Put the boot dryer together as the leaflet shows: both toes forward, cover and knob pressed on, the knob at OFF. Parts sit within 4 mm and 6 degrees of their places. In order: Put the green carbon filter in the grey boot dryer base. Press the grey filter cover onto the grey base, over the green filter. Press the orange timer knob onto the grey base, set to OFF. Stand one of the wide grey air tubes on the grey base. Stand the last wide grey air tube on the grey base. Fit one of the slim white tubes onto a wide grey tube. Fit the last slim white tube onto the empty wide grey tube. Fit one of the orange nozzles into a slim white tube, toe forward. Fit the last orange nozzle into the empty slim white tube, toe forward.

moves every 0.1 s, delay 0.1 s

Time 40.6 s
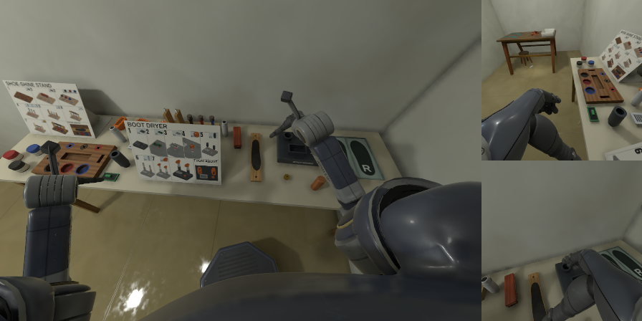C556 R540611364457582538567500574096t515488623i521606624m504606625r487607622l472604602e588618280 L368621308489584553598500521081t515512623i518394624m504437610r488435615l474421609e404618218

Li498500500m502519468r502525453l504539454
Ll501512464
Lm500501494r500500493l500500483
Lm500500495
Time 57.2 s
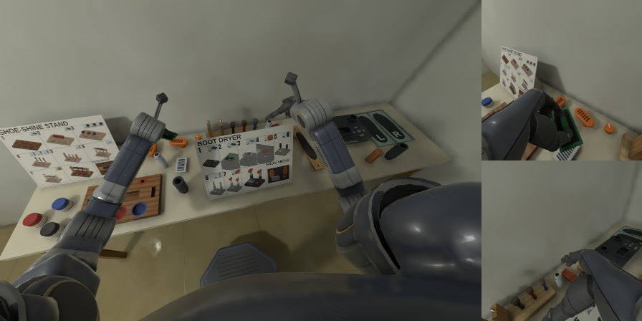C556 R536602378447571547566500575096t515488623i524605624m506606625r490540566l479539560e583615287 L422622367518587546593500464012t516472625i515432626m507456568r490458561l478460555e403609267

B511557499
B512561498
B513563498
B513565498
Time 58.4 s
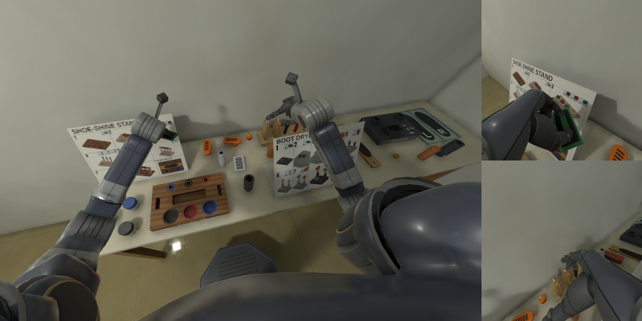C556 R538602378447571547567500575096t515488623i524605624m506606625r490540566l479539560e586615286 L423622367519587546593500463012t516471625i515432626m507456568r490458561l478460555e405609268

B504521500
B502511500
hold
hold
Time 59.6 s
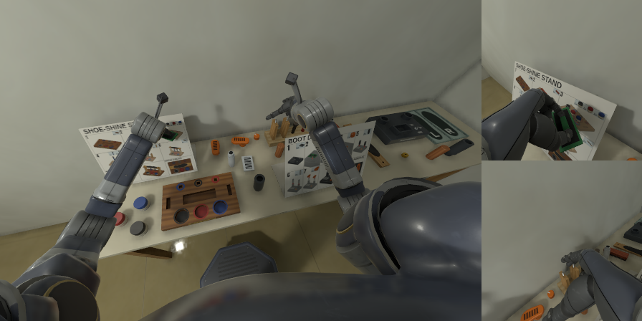C556 R537602378447571547567500575096t515488623i524605624m506606625r490540566l479539560e587615286 L423622367518587546593500463012t516472625i515432626m507456568r490458561l478460555e406609268

R487522506498505497500t500512501m500488500
R480533510496509496500t500508501i500493501m500488500
R476540511494512494500t500506500i500495500m500495500e480499520
R475541510492513493500t500505501m500498500e478495525
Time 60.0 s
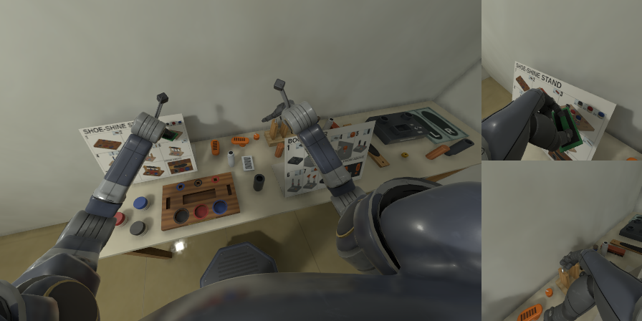C556 R531614382455575548574501568083t515498624i524597626m506594625r490540566l479539560e580616292 L423622367518587546593500463012t516471625i515432626m507456568r490458561l478460555e406609268

R477539508492514494500t500518501i499491501m500493500r500501498l500501498e474494527
R480538502492515494500t500504500i500499500m500498500r500501500l500501500e472495524
R481538496491515494500t500497499m500501500e471496520
R483537490490515495500r500500501l500500501e470497515
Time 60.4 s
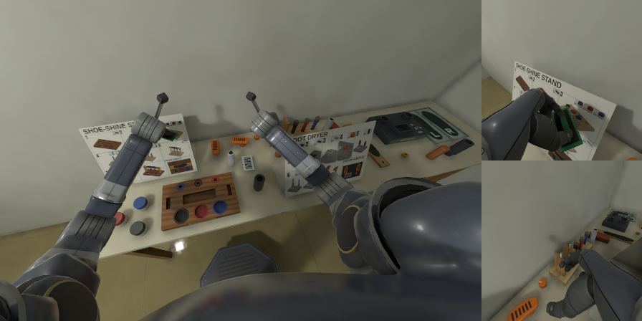C556 R522632384474585546587500550067t515508625i523591626m506590625r490541565l479539559e568614301 L423622366518587546593500463012t516471625i515432626m507456568r490458561l478460555e406609268

R485536485490515496500e471498511
R486536478490514496500e473500506
R488537474490514497500e474502502
R489538472490513498500e476503499
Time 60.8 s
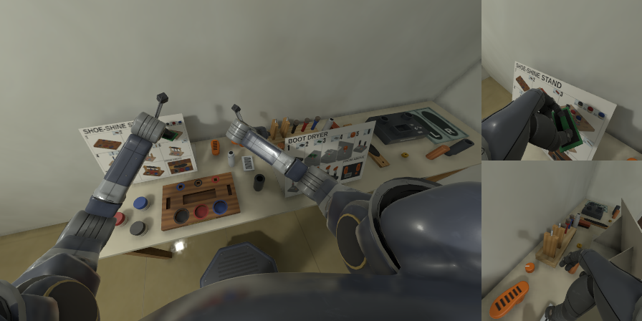C556 R516649376489592536596500529077t515501624i524593626m506593625r490540566l478539559e556615304 L423622366518587546593500463012t516472625i515432626m507456568r490458561l478460555e407609268

R489536472491512498500
R491529476493509498500
R494521483496505499500
R498511491498502500500
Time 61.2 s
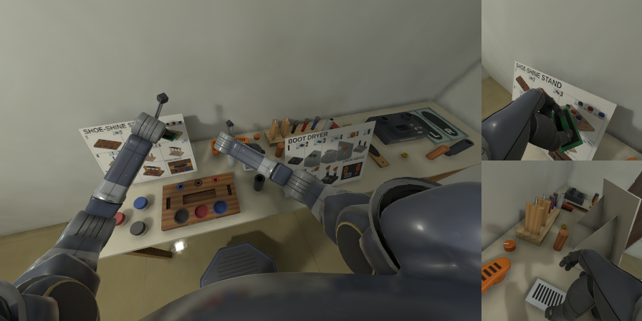C556 R512664365497596527599499513077t515501624i524593626m506593625r490540566l478539559e549617302 L423622366518587546593500463012t516471625i515432626m507456568r490458561l478460555e407609268

hold
hold
hold
R500499499
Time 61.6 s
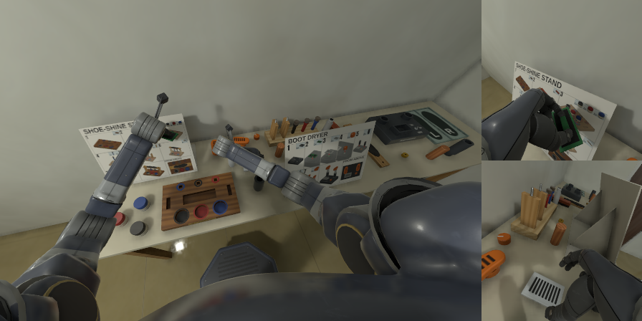C556 R512666364497597526599500512077t515501624i524593626m506593625r490540566l478539559e548617302 L423622366518587546593500463012t516471625i515432626m507456568r490458561l478460555e407609268

R500501499t500503500i500497500m500496500
R500510502t500507501i500498500m500498500
R500519505t500503500i500498500m500497500
R500527506500500501500t500507500i500498500m500498500
R500530507t500498500i500499500m500499500
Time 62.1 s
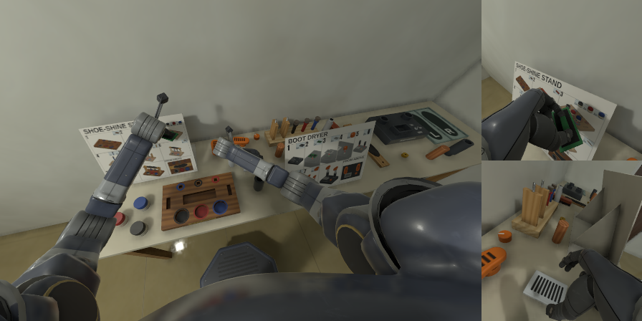C556 R511672366497597525599500512070t515505625i524591626m506591625r490540566l478539559e546617302 L423622366518587546593500463012t516472625i515432626m507456568r490458561l478460555e407609268

R500525505t500498500i500499500
R500516503
R500508501
hold
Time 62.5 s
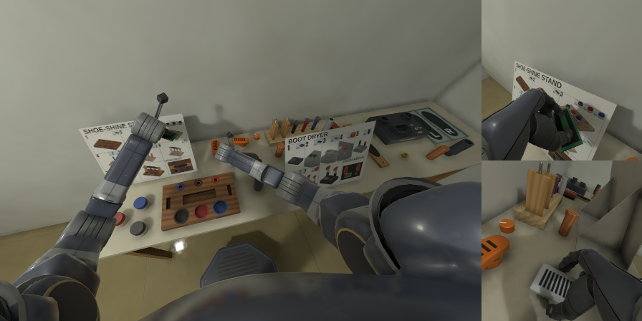C556 R511682368497597525599500512070t515504624i524590626m506590625r490540566l478539559e543616302 L423622366518587546593500463012t516472625i515432626m507456568r490458561l478460555e407609267

hold
hold
Rt500504500i500497500m500496500
Rt500505500i500496500m500495500
Ri500496500
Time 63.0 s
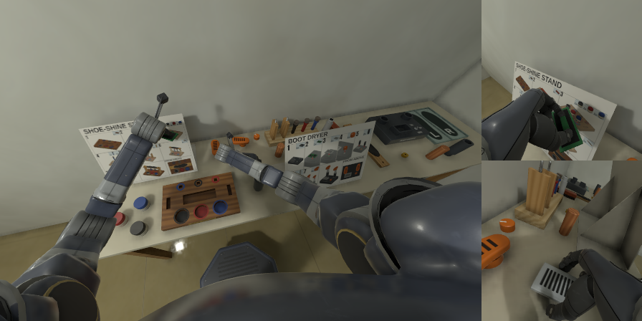C556 R511682368497597526599500512068t515506624i524588626m506590625r490540566l478539559e543616302 L423622367518587546593500463012t516471625i515432626m507456568r490458561l478460555e407609268

Rt500504500i500496500m500495500
Rt500504500i500496500m500495501
Rt500504500i500495500
Rt500504500i500495500m500495500
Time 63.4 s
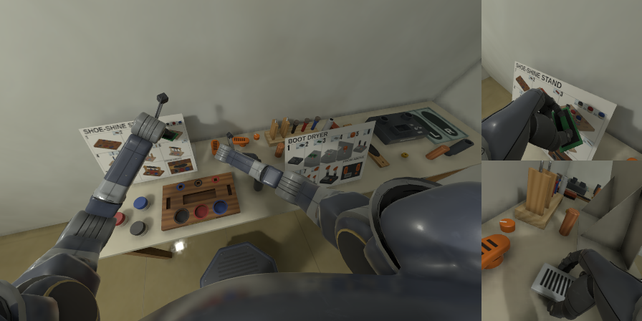C556 R511682368497597526599500512058t515511624i524583626m506586625r490540566l478539559e543616302 L423622366518587546593500463012t516472625i515432626m507456568r490458561l478460555e407609268

Rt500499500i500499500m500495500
Ri500501500m500495500
Rm500495500
Rm500495500
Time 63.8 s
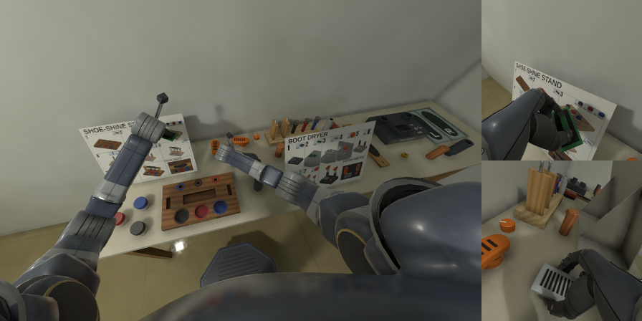C556 R511682368497597526599500512057t515510624i524583626m507582625r490540566l478539559e543616302 L423622366518587546593500463012t516472625i515432626m507456568r490458561l478460555e407609268

Rm499500500
Rt500509500i500496500m500497500r500500499l501500499
Rt501517499i499492500m499494499r500500497l501500497
R501499498t501522497i499490499m500490498
R502490500t501519497r500500497
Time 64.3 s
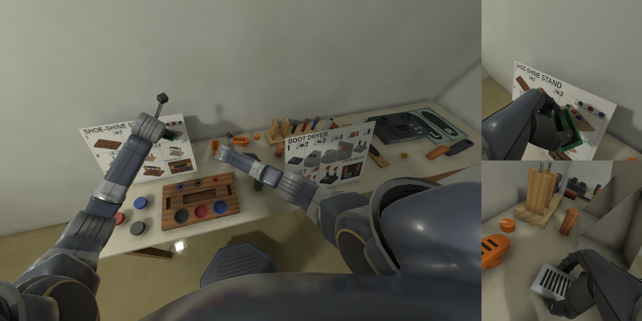C556 R511682368497597526599500512053t515513625i524581626m506582625r490540564l479539558e543616302 L423622366518587546593500463012t516471625i515432626m507456568r490458561l478460555e407609268

R505479503501499500500t501520497i499489499m500488498r500500497l501500498e510498505
R511467510501494500500l501501498
R517460515500488500500r500500497l500500498
R520459518500484500500r500500497l500500498
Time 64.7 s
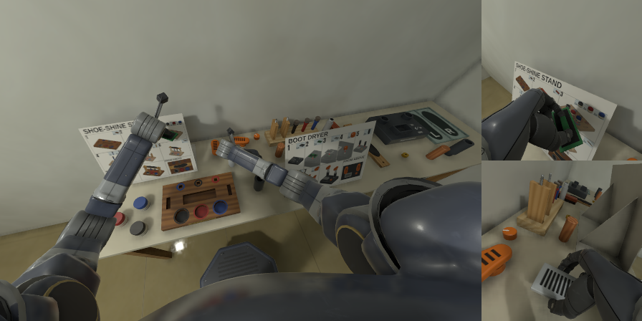C556 R514671371495596526598500519052t515513625i523581626m507581625r490540561l479540555e551616303 L423622366518587546593500463012t516471625i515432626m507456568r490458561l478460555e407609268

R520462518500482500500
R519465518500482500500r500501497l500501498
R518466517500482500500e526492503
R518466517500482500500e526490504
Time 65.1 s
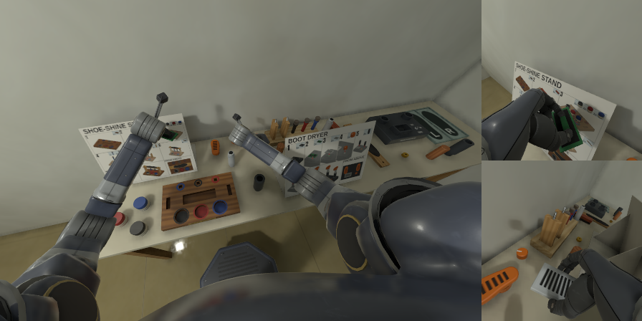C556 R522655379488597523590501544052t515513625i523581626m507581625r490541558l479540553e563614303 L423622366518587546593500463012t516471625i515432626m507456568r490458561l478460555e406609268

R518466518501482500500t500520497r500501499l500501499e524490503
R519464519501482500500e522488504
R519463519500483500500e521485506
R517468516500487500500i500490499r499501499l500501499
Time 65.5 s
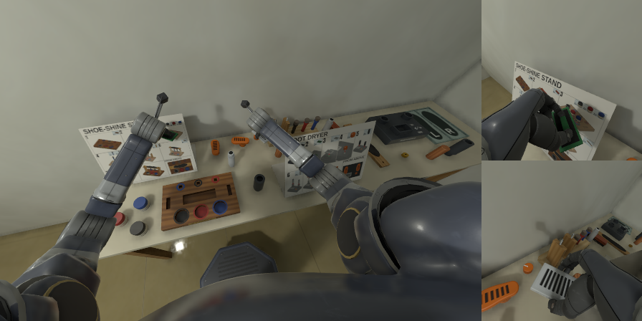C556 R530639388482596519574500567052t515513625i523581626m507581625r490542557l478541552e574609305 L423622366518587546593500463012t516472625i515432626m507456568r490458561l478460555e406609267

R512476511501492500500
R506487505
R502495501500499500500
R500499499
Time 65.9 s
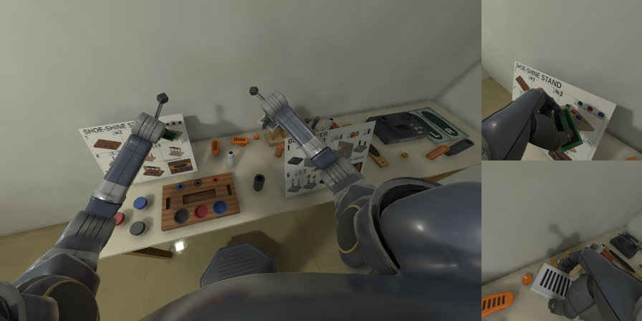C556 R534631392480596518566500575052t515513625i524581626m507581625r490542556l478542551e576606306 L423622366518587546593500463012t516472625i515432626m507456568r490458561l478460555e406609267

hold
hold
hold
B500499500
B500496500
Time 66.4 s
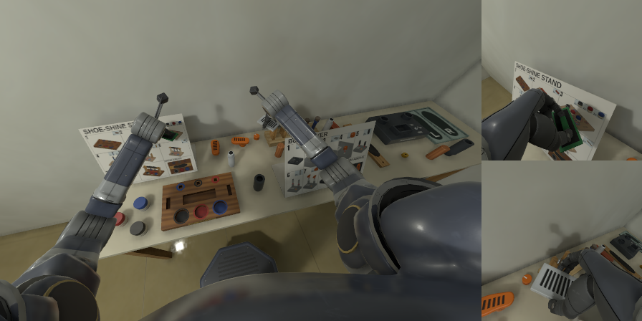C556 R534631392480596517566500575052t515513625i524581626m507581625r490542556l478542551e576606306 L423622366518587546593500463012t516471625i515432626m507456568r490458561l478460555e407609267

B500492500
B500488500
B500483500
B500479500
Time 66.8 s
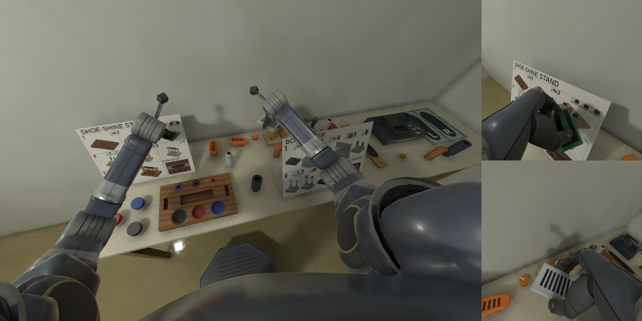C556 R534631392480596517566500575052t515513625i524581626m507581625r490542556l478542551e577606306 L423622366518587546593500463012t516471625i515432626m507456568r490458561l478460555e407609268

Rt502520497r500501500 B500475500
B500471500
B500467500
B500464500
